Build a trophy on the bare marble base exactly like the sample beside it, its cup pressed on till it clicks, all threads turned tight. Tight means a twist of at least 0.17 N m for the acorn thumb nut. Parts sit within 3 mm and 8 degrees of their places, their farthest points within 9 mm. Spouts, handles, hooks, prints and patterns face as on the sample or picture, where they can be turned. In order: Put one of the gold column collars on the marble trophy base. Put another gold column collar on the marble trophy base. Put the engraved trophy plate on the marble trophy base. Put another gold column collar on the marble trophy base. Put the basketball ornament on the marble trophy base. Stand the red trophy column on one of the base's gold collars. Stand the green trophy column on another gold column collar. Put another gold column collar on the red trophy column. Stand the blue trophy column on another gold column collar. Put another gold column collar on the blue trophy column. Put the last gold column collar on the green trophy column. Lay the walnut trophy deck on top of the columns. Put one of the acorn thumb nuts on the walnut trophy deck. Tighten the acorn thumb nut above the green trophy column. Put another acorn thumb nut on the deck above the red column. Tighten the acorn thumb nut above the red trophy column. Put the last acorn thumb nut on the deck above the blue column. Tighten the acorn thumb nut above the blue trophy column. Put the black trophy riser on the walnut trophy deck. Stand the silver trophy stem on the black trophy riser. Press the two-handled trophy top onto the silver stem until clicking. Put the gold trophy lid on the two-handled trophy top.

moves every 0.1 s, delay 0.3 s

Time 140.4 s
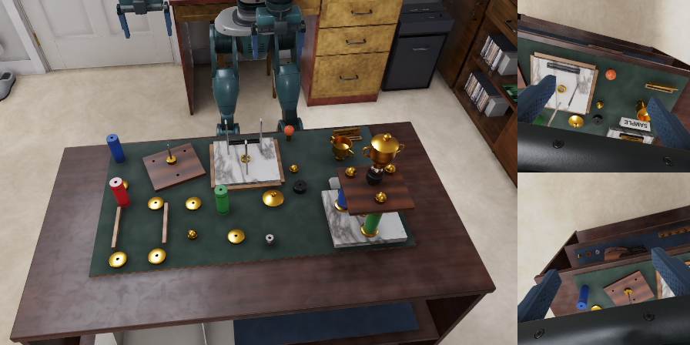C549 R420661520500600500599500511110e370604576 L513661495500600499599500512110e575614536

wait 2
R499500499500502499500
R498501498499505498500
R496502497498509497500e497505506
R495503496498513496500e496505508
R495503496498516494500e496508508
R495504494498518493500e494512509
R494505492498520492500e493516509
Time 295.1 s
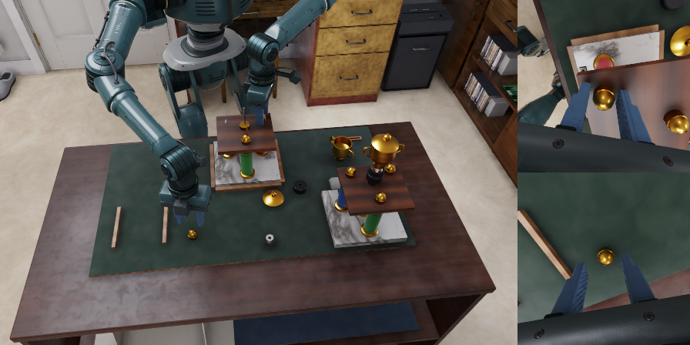C549 R458716394500600500599500484041e411643449 L502691463500600500482500402032e550620518

L500500500500476500500
L500500500
L500500500500499500500
L500500500500500500479
L500500500
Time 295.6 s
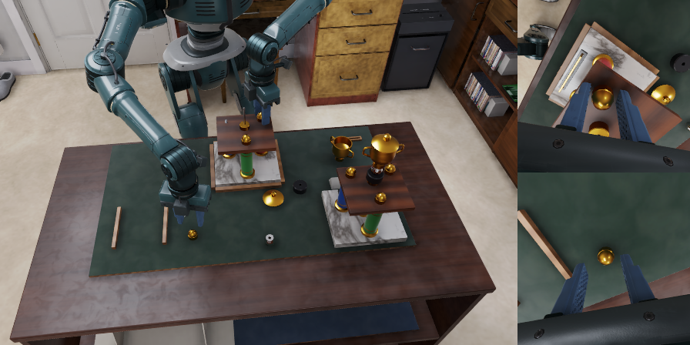C549 R457716394500600500599500484041e411643449 L502691463500600500548500412032e549617518

hold
hold
hold
hold
L501500499500516500500
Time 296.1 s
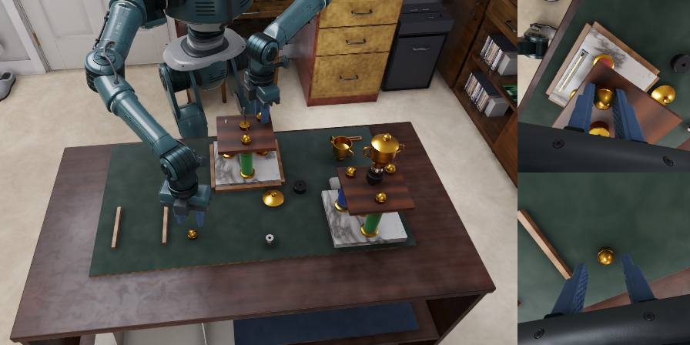C549 R457716394500600500599500484041e411643449 L502691463500600500548500412022e549617518

L501500499500534500500
L501500499500545500500
L500500500500550500500
L500500500500552500500
L500500500500554500500
L500500500501553500500
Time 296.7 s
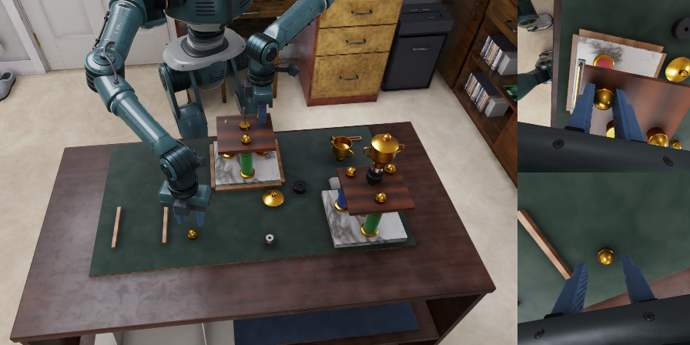C549 R457716394500600500599500484041e411643449 L502691463500600500499500400022e549618518

L500500501501553500500
L501500501500553501500
L501500501500553501500
L501500501500553500500
L501500501500552500500
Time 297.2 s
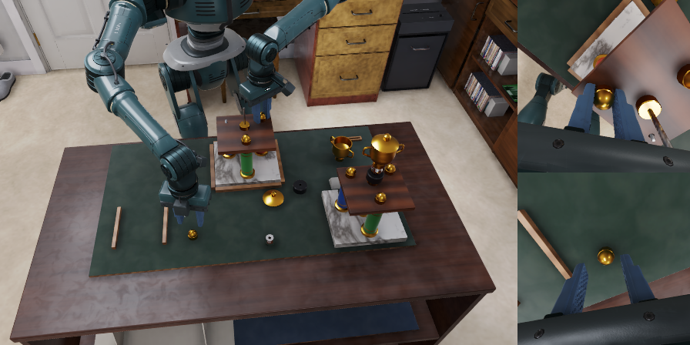C549 R457716394500600500599500484041e411643449 L502691463500600500422500438022e551622518

L501500501501553500500
L501500501501553500500e501500501
L502500501500554500500
L502500501500553500500
L502500501501552500500
